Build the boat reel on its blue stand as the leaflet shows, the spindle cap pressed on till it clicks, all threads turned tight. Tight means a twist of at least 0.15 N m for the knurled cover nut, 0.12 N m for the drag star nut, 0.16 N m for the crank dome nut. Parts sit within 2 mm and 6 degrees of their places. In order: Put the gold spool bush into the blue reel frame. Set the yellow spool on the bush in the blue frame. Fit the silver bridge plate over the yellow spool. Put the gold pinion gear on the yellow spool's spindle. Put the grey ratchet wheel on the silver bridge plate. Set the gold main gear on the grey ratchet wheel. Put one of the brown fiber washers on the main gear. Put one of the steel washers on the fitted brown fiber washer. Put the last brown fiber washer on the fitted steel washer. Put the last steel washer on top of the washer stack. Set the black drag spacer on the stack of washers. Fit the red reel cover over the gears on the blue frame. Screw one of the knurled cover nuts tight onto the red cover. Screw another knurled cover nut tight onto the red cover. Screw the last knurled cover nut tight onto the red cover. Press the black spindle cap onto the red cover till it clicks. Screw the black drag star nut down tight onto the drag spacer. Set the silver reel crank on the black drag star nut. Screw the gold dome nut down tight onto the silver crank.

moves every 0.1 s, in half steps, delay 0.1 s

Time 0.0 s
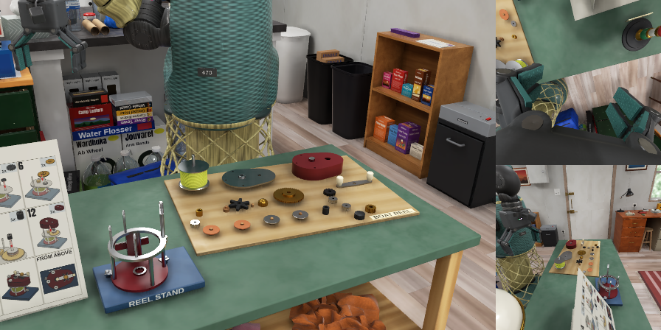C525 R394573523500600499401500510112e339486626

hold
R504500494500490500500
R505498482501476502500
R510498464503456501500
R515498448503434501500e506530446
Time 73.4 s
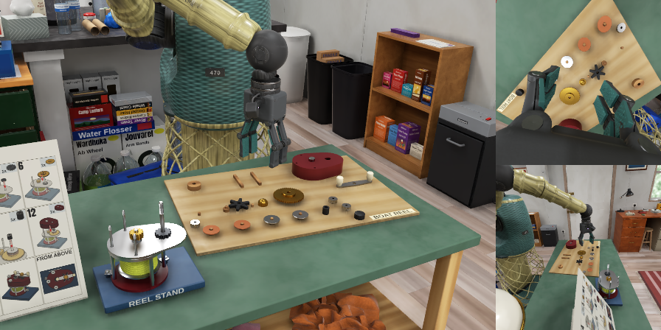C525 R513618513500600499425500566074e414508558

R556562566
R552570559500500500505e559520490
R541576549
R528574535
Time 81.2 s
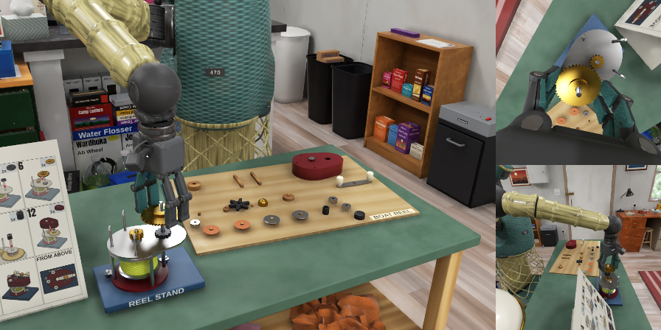C525 R461621455499600500424500565070e395530550

R500510500
R500508500
R501508502
R500508500
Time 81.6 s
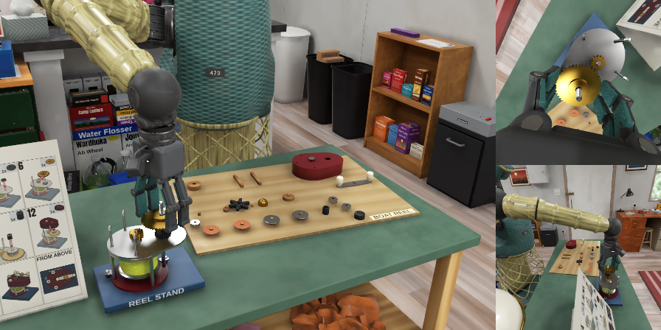C525 R461623455499600500424500566070e395532550

R500510500
R500510500
R501508502
R501508502
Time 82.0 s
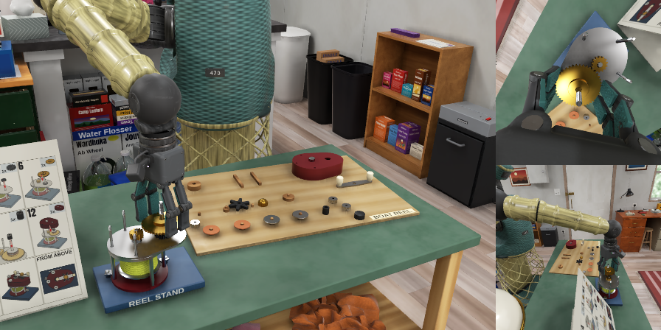C525 R461626455499600500424500566070e395533549

R500508500
R502510499
R502508499
R501508502
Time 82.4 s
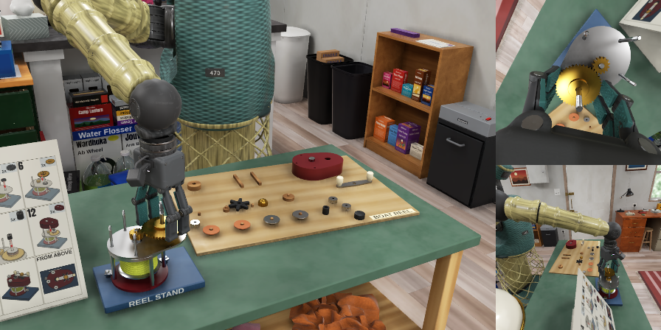C525 R461628455499600500424500566070e395534549

R501508502
R500506500
R500502500
R500500500500500500510
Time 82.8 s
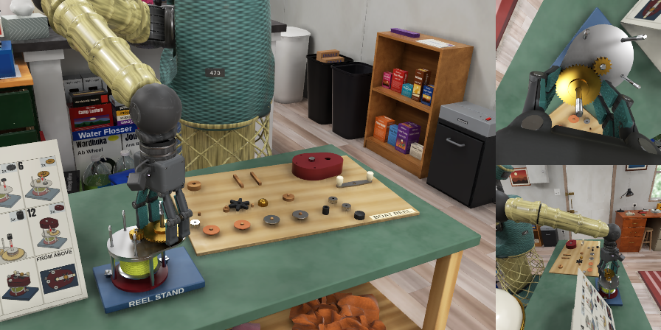C525 R461630455499600500424500566070e395535549

hold
hold
hold
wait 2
R501486502
